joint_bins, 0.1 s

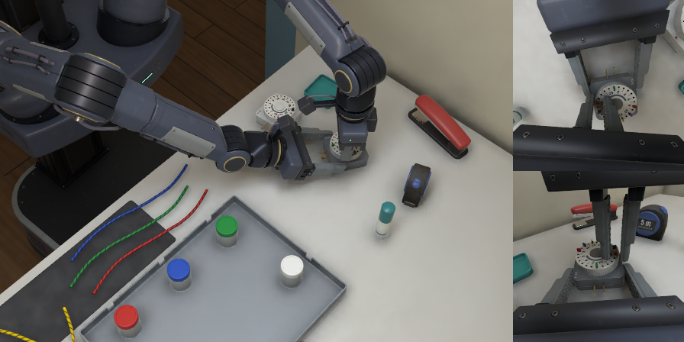R joints -8 68 12 85 129 26 2, 623 138 823, 54 76 -36, 81 -58 0, 74. L joints -10 63 -4 46 -17 75 52, 653 136 855, 0 0 -100, -63 78 0, 14. Torso joints 449. Camera 1036 -608 1966, -36 44 -82, 77 63 0

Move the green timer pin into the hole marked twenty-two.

128 128 128 128 128 128 128 148 128 127 128 127 128 130 128 46 128
